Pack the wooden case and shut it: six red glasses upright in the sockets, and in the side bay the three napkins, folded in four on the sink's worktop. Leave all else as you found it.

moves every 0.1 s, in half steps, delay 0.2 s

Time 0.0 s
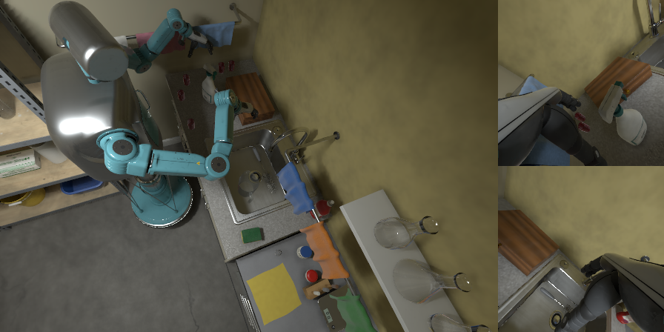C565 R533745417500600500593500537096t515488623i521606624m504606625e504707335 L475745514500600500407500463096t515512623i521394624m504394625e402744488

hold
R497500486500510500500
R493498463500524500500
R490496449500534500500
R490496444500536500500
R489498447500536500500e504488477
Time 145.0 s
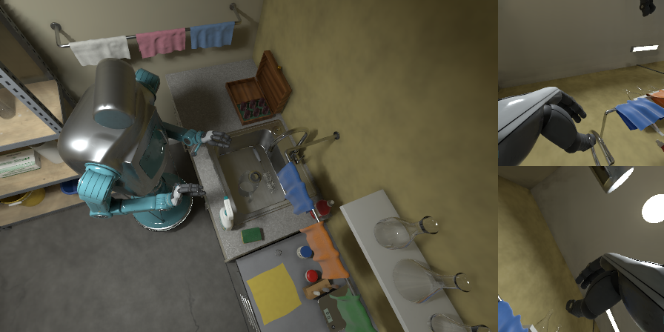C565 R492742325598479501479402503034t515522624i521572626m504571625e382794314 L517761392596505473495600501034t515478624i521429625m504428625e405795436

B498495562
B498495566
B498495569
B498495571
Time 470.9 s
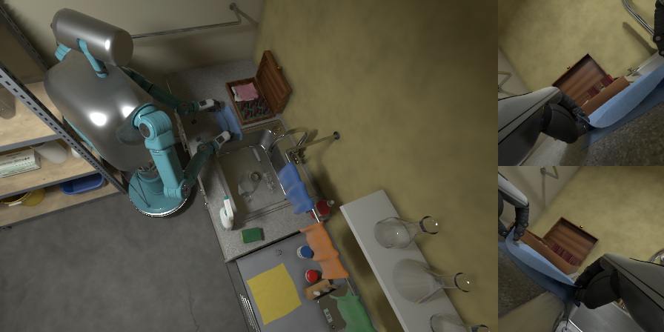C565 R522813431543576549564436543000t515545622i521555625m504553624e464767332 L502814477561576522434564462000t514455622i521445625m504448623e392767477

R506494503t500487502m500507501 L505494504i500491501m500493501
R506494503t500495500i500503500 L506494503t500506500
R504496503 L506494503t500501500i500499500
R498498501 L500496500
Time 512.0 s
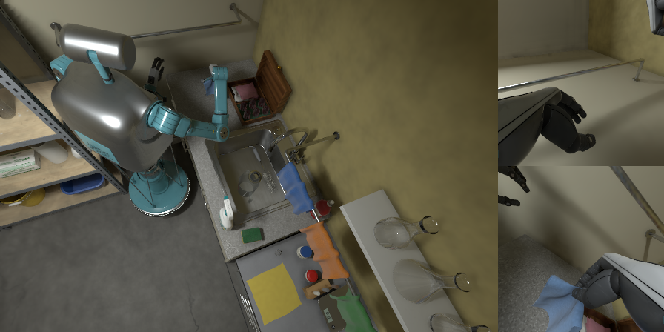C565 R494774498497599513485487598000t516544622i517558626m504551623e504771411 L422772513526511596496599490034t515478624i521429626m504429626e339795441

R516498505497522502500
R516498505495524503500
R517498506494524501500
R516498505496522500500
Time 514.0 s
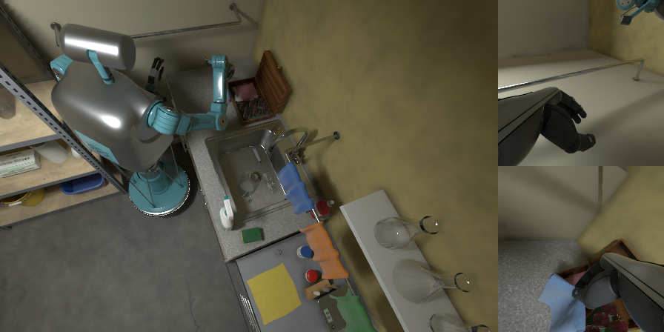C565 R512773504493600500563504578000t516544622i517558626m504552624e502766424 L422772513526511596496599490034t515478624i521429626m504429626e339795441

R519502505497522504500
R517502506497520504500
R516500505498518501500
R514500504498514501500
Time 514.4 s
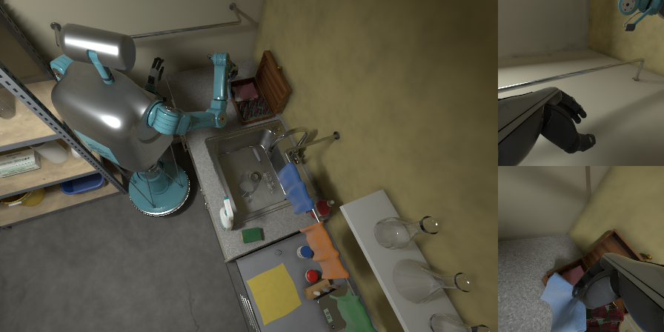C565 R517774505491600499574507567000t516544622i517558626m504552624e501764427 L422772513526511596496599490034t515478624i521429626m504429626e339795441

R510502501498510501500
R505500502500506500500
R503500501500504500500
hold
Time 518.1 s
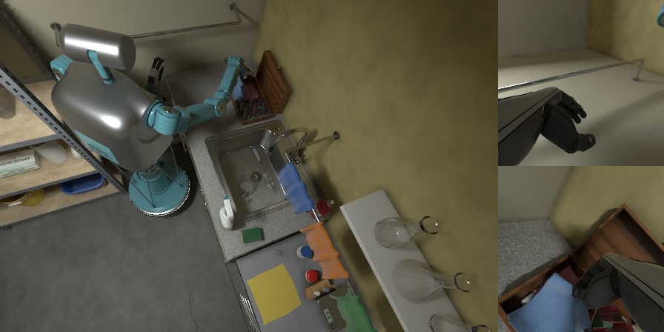C565 R541793518496600496584506554000t516544622i517558626m504552624e499755437 L422772513526511596496599490034t515478624i521429626m504429626e339795441

R519510505503500498500
R515510506504500500500
R512508505504500500500
R509506504
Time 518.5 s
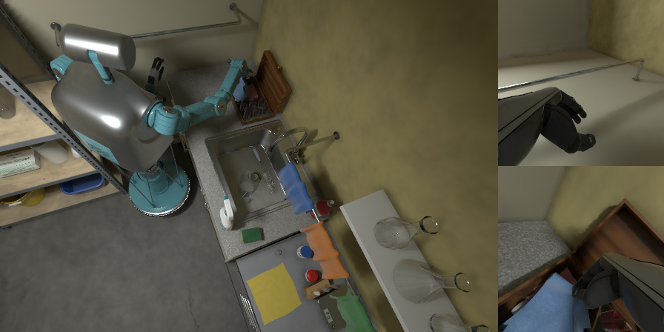C565 R545796519496600499584504554000t516544622i517558626m504552624e499754438 L422772513526511596496599490034t515478624i521429626m504429626e339795441

R506504503502500499500
hold
hold
hold
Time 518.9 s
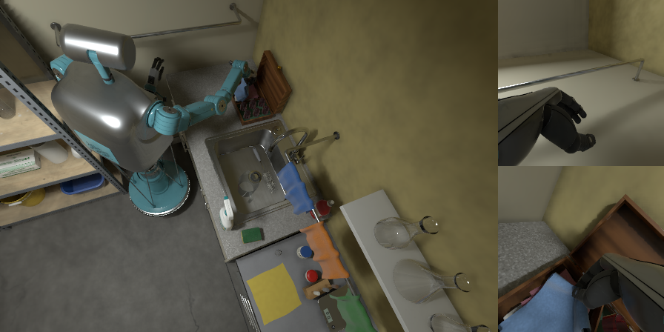C565 R547798520496600501584503554000t516544622i517558626m504552624e499753439 L422772513526511596496599490034t515478624i521429626m504429626e339795441

hold
L500498500
R500498500e506512499 Le501512497
Re508522498 Le503522496
Re511528499 Le504530495
R503496501e512530500 Le506532494
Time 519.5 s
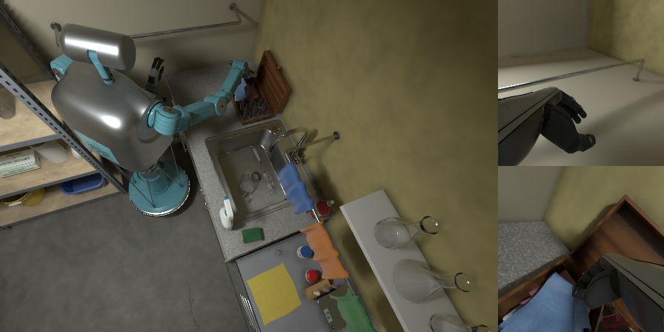C565 R547797520496600502584502554000t516544622i517558626m504552624e500754439 L422772513526511596496599490034t515478624i521429626m504429626e339796441

Re512534500 Le508536493
Re511534503 Le508538493
Re511534503 Le510538494
R500500500e511532503 Le510536494
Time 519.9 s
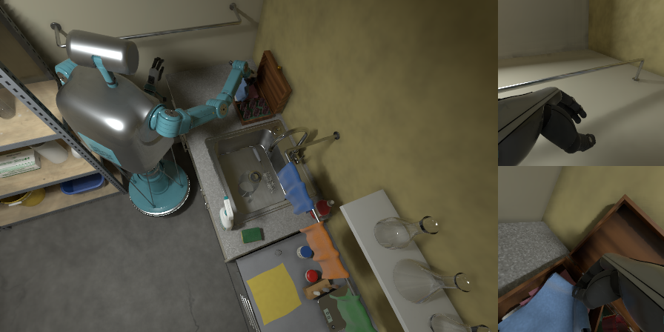C565 R547797520496600502584502554000t516544622i517558626m504552624e502760439 L422772513526511596496599490034t515478624i521429626m504429626e340803440

Re509528504 L500500500e510532494
R500502500e506520503 Le507524496
Re504512503 L500502500
hold
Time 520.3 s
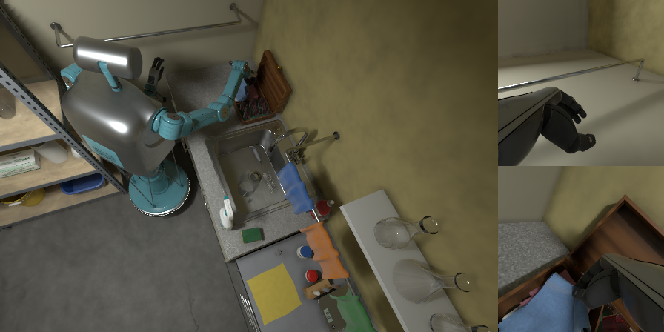C565 R547798520496600502584502554000t516544622i517558626m504552624e504767439 L422772513526511596496599490034t515478624i521429626m504429626e342810438

R500500500 L500500500
hold
hold
hold
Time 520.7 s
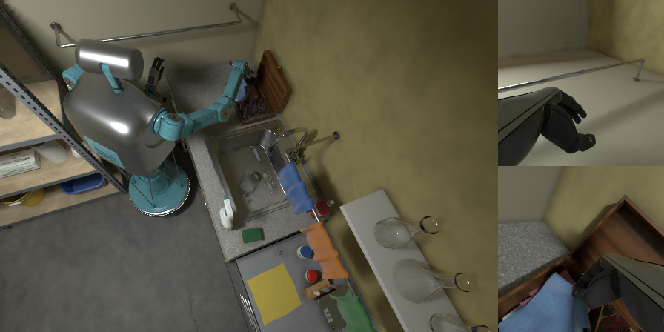C565 R547797520496600502584502554000t516544622i517558626m504552624e505769440 L422772513526511596496599490034t515478624i521429626m504429626e343812438

R501502502500498500500
R504504503498494501500
R505504502496488500500
R506504503496484500500
R507506505495480503500
R510508506495478503500
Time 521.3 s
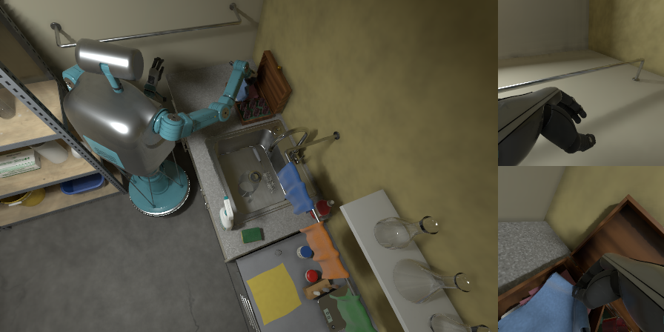C565 R548798520496600500581503558000t516544622i517558626m504552624e505768440 L422772513526511596496599490034t515478624i521429626m504429626e343812438

R509510504495480503500
R509512504495482503500
R509512504495484503500
R509510504497486502500
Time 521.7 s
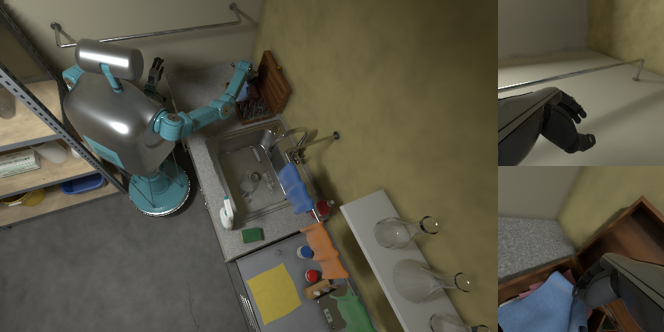C565 R550800521494600495572507569000t516544622i517558626m504552624e505764442 L422772513526511596496599490034t515478624i521429626m504429626e343812438

R506508503497490504500
R504504503497494504500
R501502502
hold
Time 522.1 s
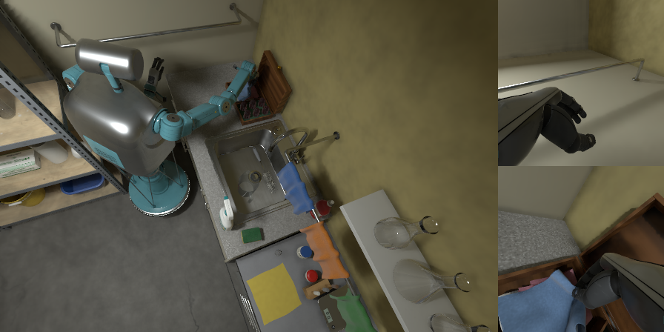C565 R551802522493599491564511576000t516544622i517558626m504552624e505759444 L422772513526511596496599490034t515478624i521429626m504429626e343812438

hold
hold
R503502501500504500500
R504504500500508500500
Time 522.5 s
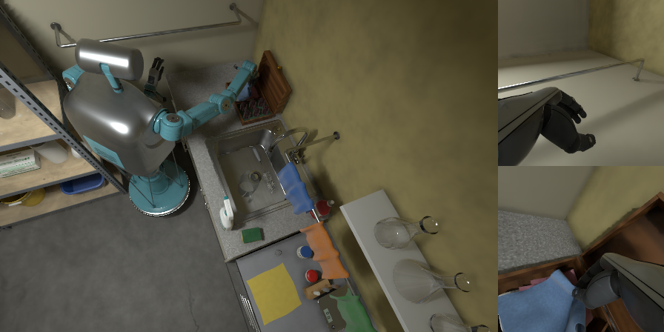C565 R552802522492599491563512577000t516544622i517558626m504552624e505757445 L422772513526511596496599490034t515478624i521429626m504429626e343812438

R505504502503512501500
R505506502503516501500
R507506501501518502500
R507506501501518502500
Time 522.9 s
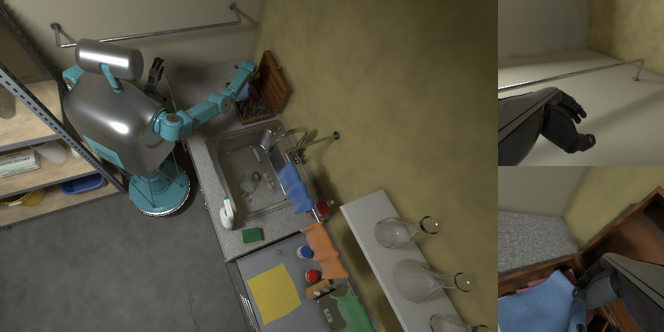C565 R552803522491599492568512572000t516544622i517558626m504552624e505757445 L422772513526511596496599490034t515478624i521429626m504429626e343812438

R507504501503516501500
R505506502502514499500
R503504501500512500500
R503502501501508502500
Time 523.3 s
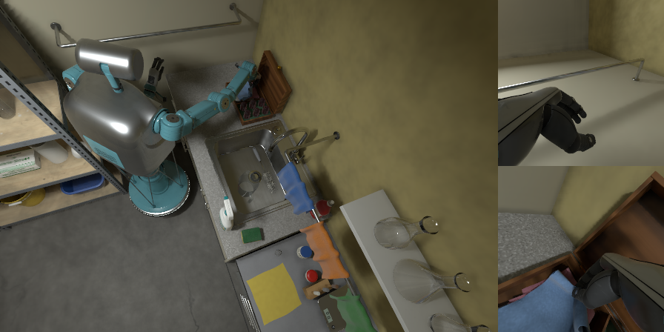C565 R554804522489599495576512563000t516544622i517558626m504552624e504756447 L422772513526511596496599490034t515478624i521429626m504429626e343812438

hold
hold
hold
Rt502520490
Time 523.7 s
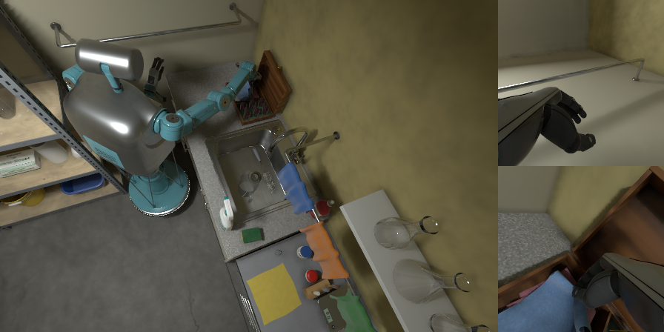C565 R554805523488599496579512560000t516544622i517558626m504552624e503755447 L422772513526511596496599490034t515478624i521429626m504429626e343812438

Rt501510495i503487494m500500499
Rt499494500i504499498m500508501
Rt499486502i504506500m500512502
Rt498484503i503507501m500512502
Ri501507501
Rt500495501m500503500
hold
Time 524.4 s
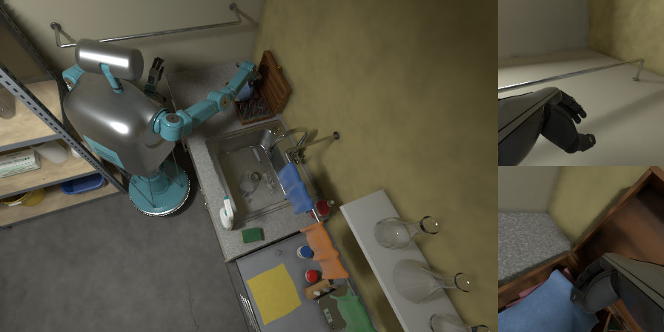C565 R554805522488599496579512560013t515534624i521562625m504562625e503755447 L422772513526511596496599490034t515478624i521429626m504429626e343812438

Rt500501500m500499500
hold
Ri500499500
R500496500501500497500
R500490500503500496500
R502486499504500495500
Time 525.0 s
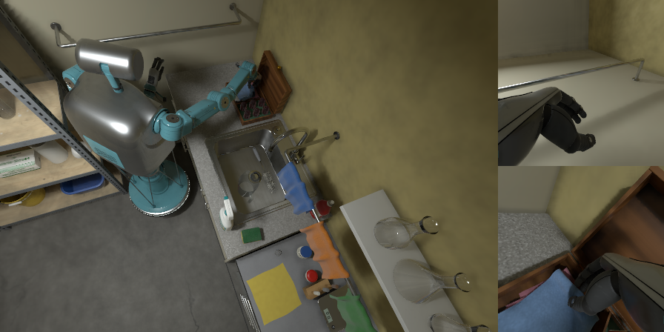C565 R554805522488599496579512560020t515529625i521565625m504564625e503755447 L422772513526511596496599490034t515478624i521429626m504429626e343812438

R502482499505500493500
R501480497507502492500
R501478497507502492500
R501480497506500490500
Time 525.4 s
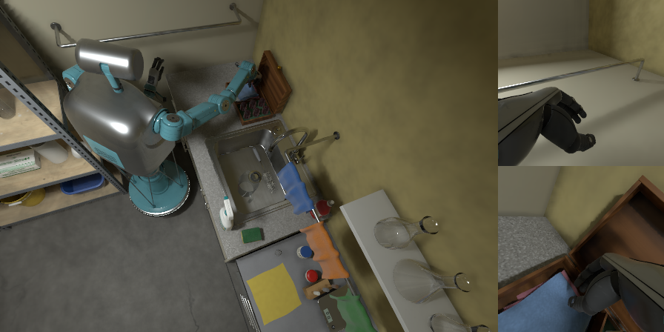C565 R555802522492600498580507560020t515529625i521564625m504564625e504759445 L422772513526511596496599490034t515478624i521429626m504429626e343812438

R499482498506500490500
R496484497507500492500
R496488497506500494500
R499490498504500495500
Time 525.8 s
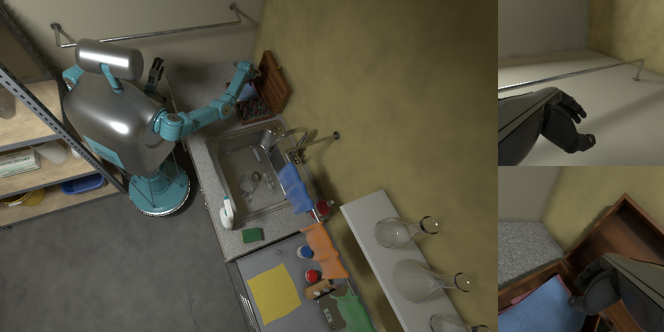C565 R555797522500600503580498560020t515529625i521564625m504564625e506764441 L422772513526511596496599490034t515478624i521429626m504429626e343812438

R500494500503500496500
hold
hold
R498488497500496496500i500501500m500501500
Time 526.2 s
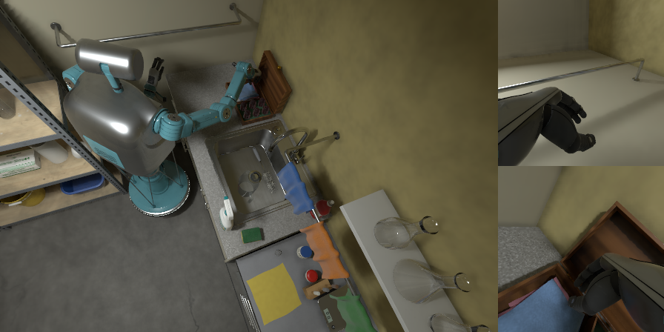C565 R555795522504600507580493559020t515529625i521564625m504564625e507767439 L422772513526511596496599490034t515478624i521429626m504429626e343812438

R494474494500492491500t500498500i500503500m500503500
R492460490499490489500t500497500i500504500m500504500
R490448487498488485500t500498500i500502500m500502500
R491436484497482481500t500495500i500504500m500504500
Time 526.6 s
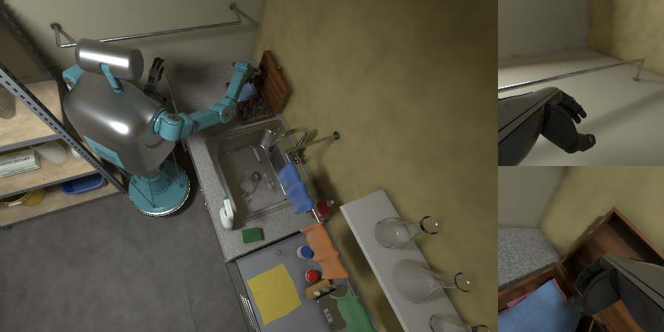C565 R554793521507600507578490562021t515529625i521565625m504565625e507768437 L422772513526511596496599490034t515478624i521429626m504429626e343812438

R493434483495476478500t500498500i500501500m500501500
R500436484493474479500t500495500i500505500m500505500
R503444485491474480500t500499500i500501500m500501500
R505446484489474481500t500495500i500505500m500505500e524476482
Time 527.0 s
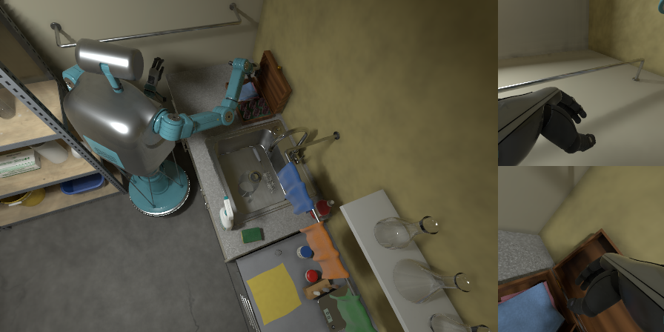C565 R553780518519598507568482571029t515525625i521569625m504569625e510767434 L422772513526511596496599490034t515478624i521429626m504429626e343812438

R505446484489472481500t500498500i500501500m500501500
R506446483489472481500t500494500i500505500m500505500
R507448484490472483500t500499500i500501500m500501500
R509454488490472483500t500496500i500504500m500504500
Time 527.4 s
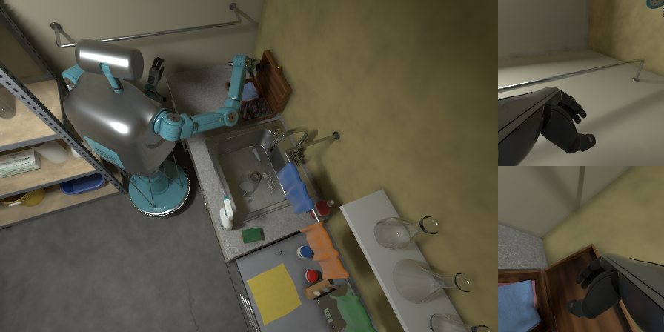C565 R554768515533594505549479584036t515521625i521573625m504573625e515763430 L422772513526511596496599490034t515478624i521429626m504429626e343812438

R513462490490472483500t501499500i500501500m500501500
R517468490490472483500t501497500i500503500m500503500
R521472493490472483500i500501500m500501500
R521474493490472483500t500497500i500502500m500502500
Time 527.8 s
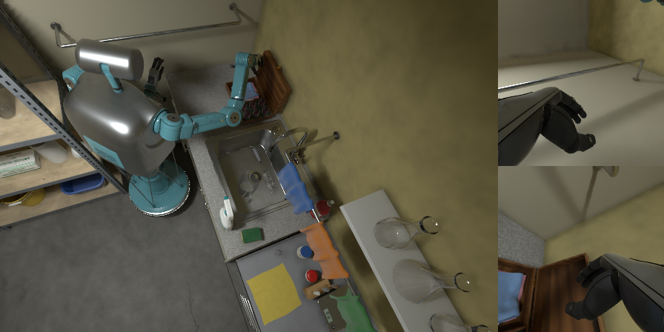C565 R557758512544589506528480594042t515518625i521576625m504576626e519758427 L422772513526511596496599490034t515478624i521429626m504429626e343812438

R521476493490472483500
R521476493490472483500i500502500m500502500
R522476495490472483500
R524476494490472483500
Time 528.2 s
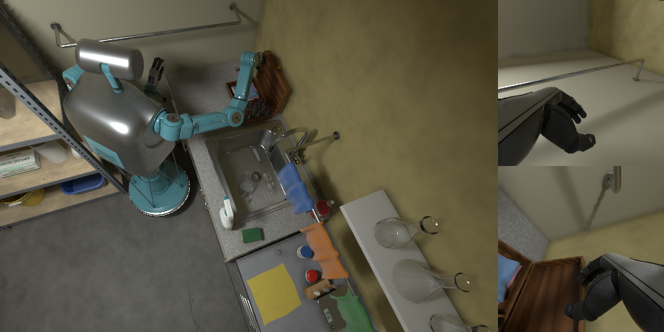C565 R561752511554584510505485599047t515516625i521577625m504577626e521754425 L422772513526511596496599490034t515478624i521429626m504429626e343812438

R524478494490472483500t500499500i500501500m500501500
R529482498492472482500
R535490501494474485500
R537498505497478486500
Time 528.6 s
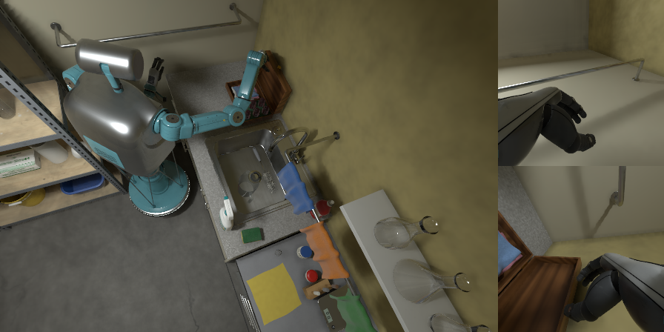C565 R567747510562577516483493598048t515515625i521579625m504579626e523749423 L422772513526511596496599490034t515478624i521429626m504429626e343812438

R535504506499482489500
R531506506498486492500
R523504504499490494500
R511502503
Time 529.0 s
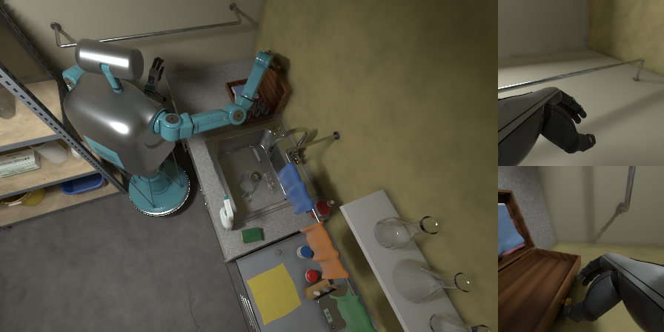C565 R574746511566571525467498594050t515515625i521579625m504579626e523746424 L422772513526511596496599490034t515478624i521429626m504429626e343812438

hold
hold
hold
R504504500t500501500i500499500m500499500
